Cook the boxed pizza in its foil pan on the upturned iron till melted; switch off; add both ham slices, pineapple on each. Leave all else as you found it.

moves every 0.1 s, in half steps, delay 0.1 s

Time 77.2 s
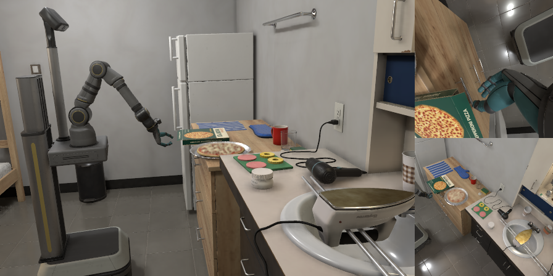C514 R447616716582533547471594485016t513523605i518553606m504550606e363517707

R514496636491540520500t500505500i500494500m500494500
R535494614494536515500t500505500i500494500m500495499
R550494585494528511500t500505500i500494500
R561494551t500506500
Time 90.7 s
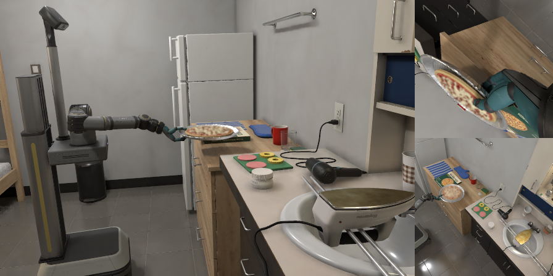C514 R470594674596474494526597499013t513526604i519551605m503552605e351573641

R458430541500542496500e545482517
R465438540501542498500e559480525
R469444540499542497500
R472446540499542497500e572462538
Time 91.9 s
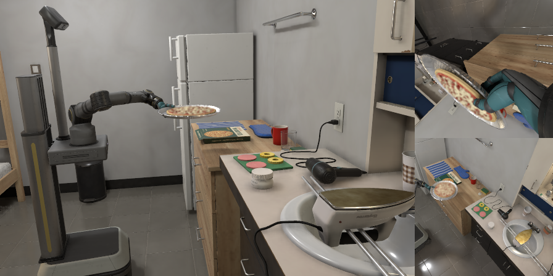C514 R456568689573474437520596483013t513526604i519551605m503552605e375551659

R490446524499542497500e531442582
R491446522499542497500e524446583
R492450519499538497500e520452578
R494454515498534499500e513460570
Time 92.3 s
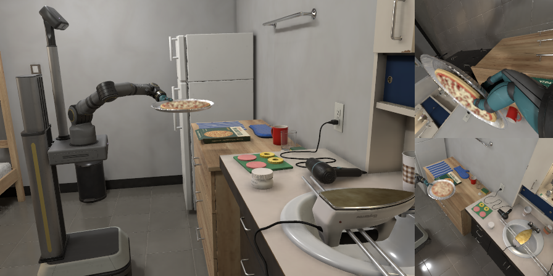C514 R454560692557474422516597480013t513526604i519551605m503552605e380542671

R496468512498524499500e508472549
R497480505
hold
R500496500496502498500
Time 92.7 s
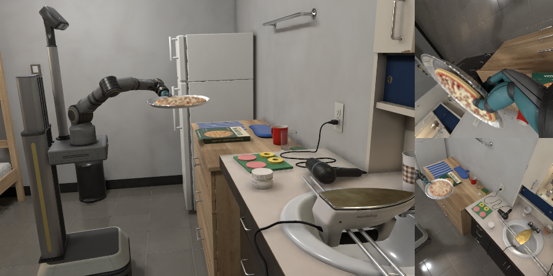C514 R453556693547474415513597478013t513526604i519551606m503552605e381537680

hold
hold
hold
hold
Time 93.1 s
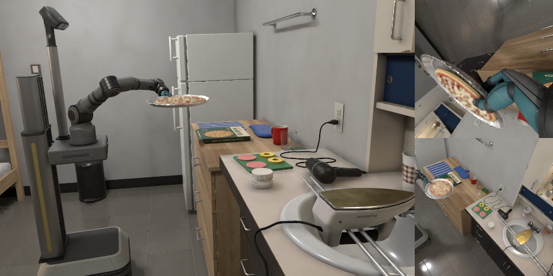C514 R453556694546473415514596477013t513526604i519551606m503552605e382537680

hold
R501498498
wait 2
B500499500
B502496500
B504491499
R502498496 B506486499
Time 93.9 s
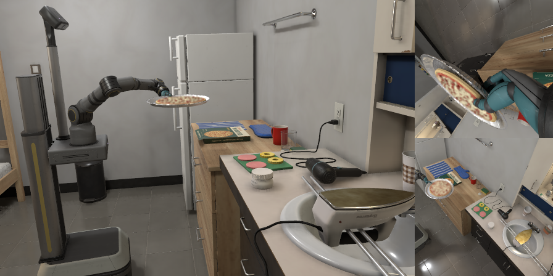C514 R453556693546473415514596477013t513526604i519551606m503552605e382537680

B508480498
B510476498
B512471498
B514467498
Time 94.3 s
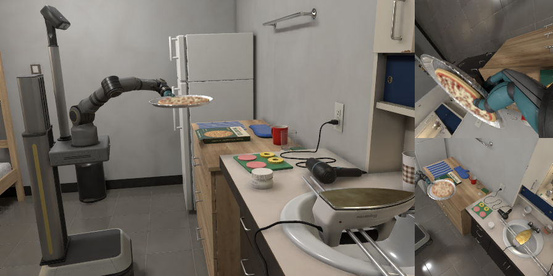C514 R458556686546473415514596477013t513526604i519551606m503552605e386537673

B516462497
B518457496
B519453496
B521449496
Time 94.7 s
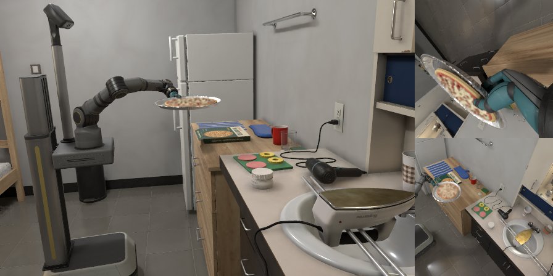C514 R468556672545473415513596477013t513526604i519551606m503552605e396537659

B523446496
B524443496
B525440495
B526437495
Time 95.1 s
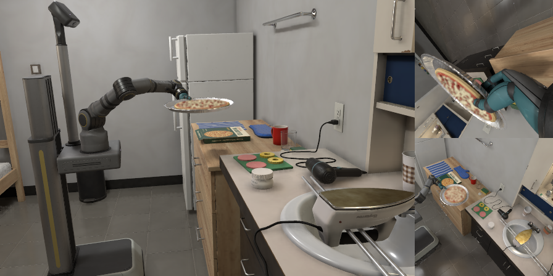C514 R481556651544473414513596477013t513526604i519551606m503552605e409537640

B527434495
B528432495
B529430494
B530428494
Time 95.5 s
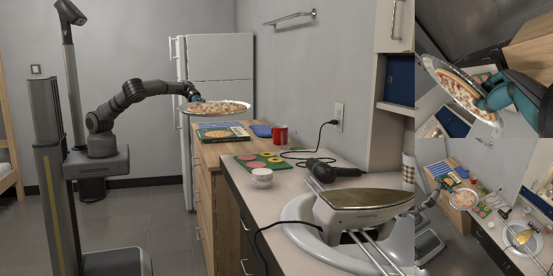C514 R497556626543473414513596476013t513526604i519551606m503552605e425537615

B530427494
B531427494
B531426494
B531426494
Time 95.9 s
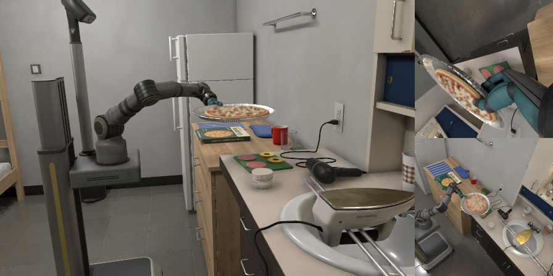C514 R515556597541473413512596476013t513526604i519551606m503552605e443537588

B530426494
B530427494
B530427495
B530428495
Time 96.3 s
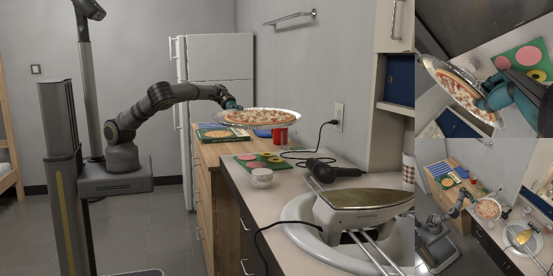C514 R533556568540473412512596476013t513526604i519551606m503552605e460537560

B529430495
B528432494
B527434494
B526437495
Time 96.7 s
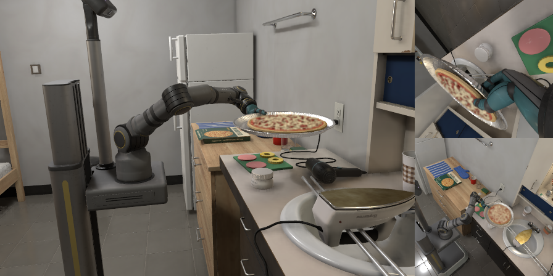C514 R549556539539473412512596476013t513526604i519551606m503552605e476537532

B525440496
B524443496
B523446495
B521450496
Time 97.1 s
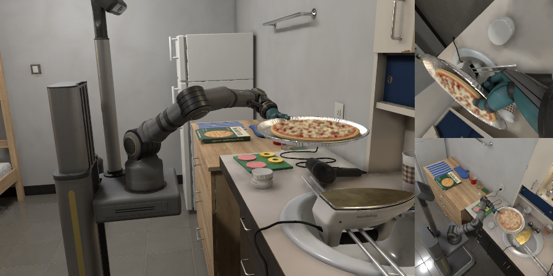C514 R563556515537473411511596476013t513526604i519551606m503552605e490537509

B519454496
B518458497
B516462497
B514466497
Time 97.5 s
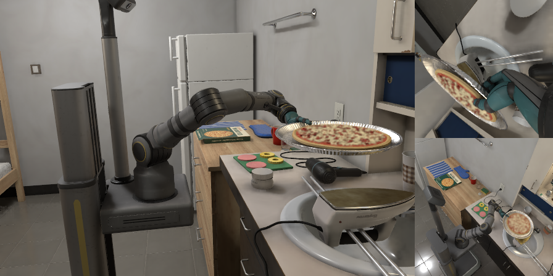C514 R573556495536473411511596476013t513526604i519551606m503552605e500537490

B512471498
B510476498
B508481499
B506486499
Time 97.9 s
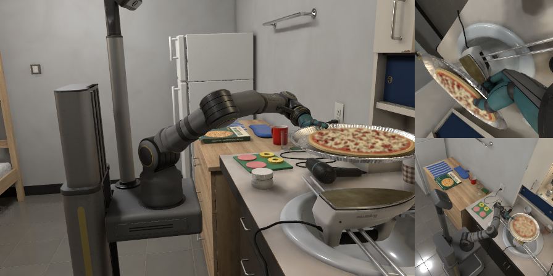C514 R580556483536473411511596476013t513526604i519551606m503552605e507537478

B504491499
hold
hold
hold
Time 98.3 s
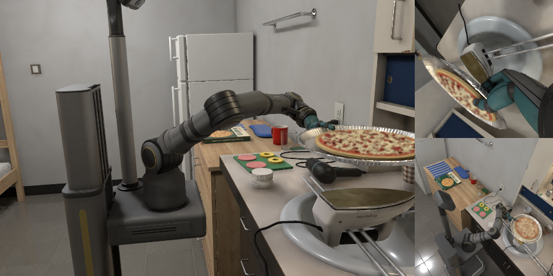C514 R582556478536473410511596476013t513526604i519551606m503552605e509537474

hold
hold
R490518488e488488496
R481538476496500500500t502512496i498489496m500494498e478478495
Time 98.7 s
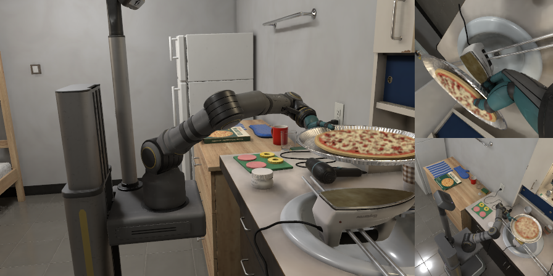C514 R582556479536473410511596476013t513526604i519551606m503552605e509537474

R469562461496502500500e467468494
R463576451496502500500e463464496
R458584446496502500500e466466500
R459586449496502503500e474476498
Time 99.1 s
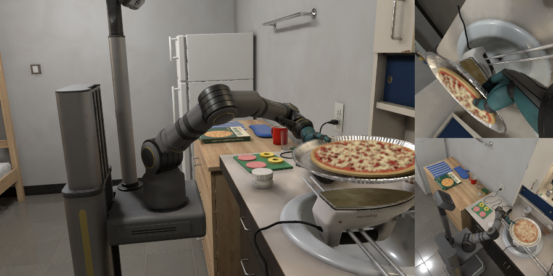C514 R578565473535472411511596474013t514526604i517551605m503551605e505533473

R467582460
R478576473497502501500t500513496
R490564485
R496552495
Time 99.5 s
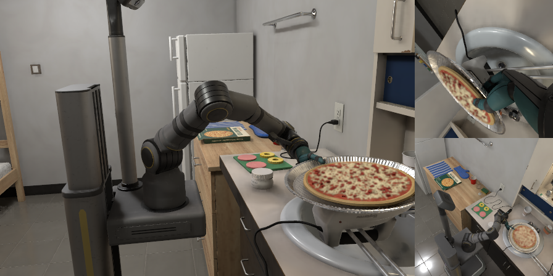C514 R573577467535471411509596473013t514526604i517552605m503551605e503531473

R499542497
R498534499502500501500t499509498i500492498m500496499
Rt500503499i500497499m500499499
Rt500499500i500501500m500501500
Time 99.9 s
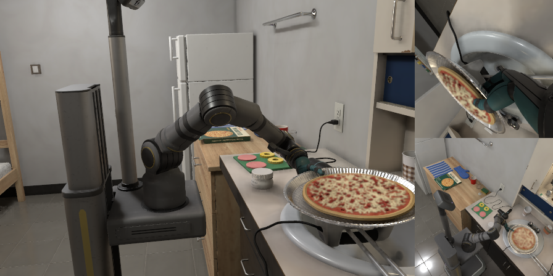C514 R573584467535472411509596473014t513525604i517552606m503551605e505533473

R500504500t501499500m500501500
Rt501499500i500502500m500501500
Rt501498500i500502500m500502500
Rt500494500i500507500m500507500
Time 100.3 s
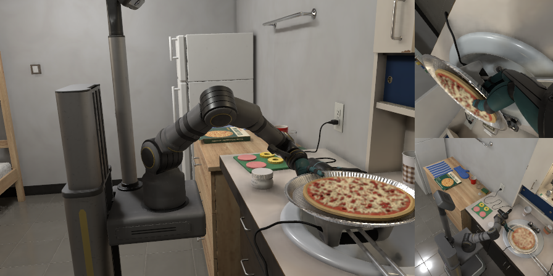C514 R572585467535472411509596474018t514523604i517554606m503553606e506534472

Rt500488500i500512500m500514500
Rt499486500i500514500m500515500
Rt499490500
Ri501506500
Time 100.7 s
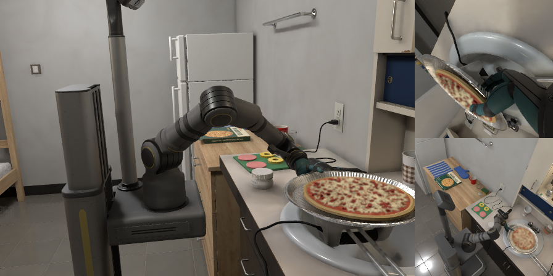C514 R572585467535472411509596473042t513512604i517566606m503567606e506534472

Ri501502500
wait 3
Rm501500500
hold
hold
R491500522e505492516
R482500547e508480540
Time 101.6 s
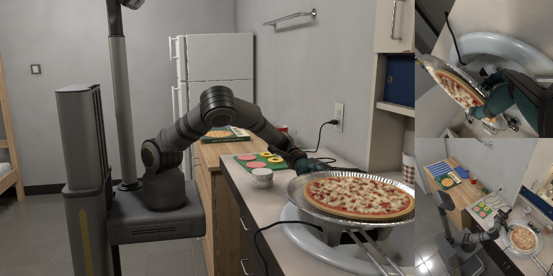C514 R572585467535472411509596473049t513508604i518570606m504570606e506534472

R474500575e512472563
R477498590501502498500e516472576
R509490589508508493500e526486579
R552480582517514489500e537506576
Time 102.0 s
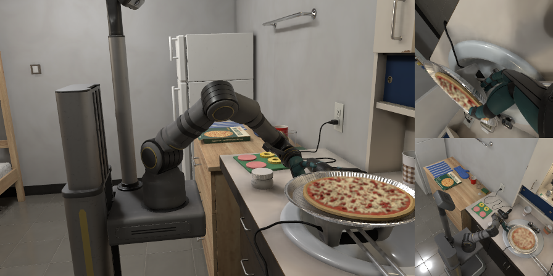C514 R569585476535472411509596473049t513508604i518570606m504570606e507531480

R595468569526520485500e548530566
R622464556530524482500e558552560
R621464541530522482500e557560555
R602470529525518484500e549558549
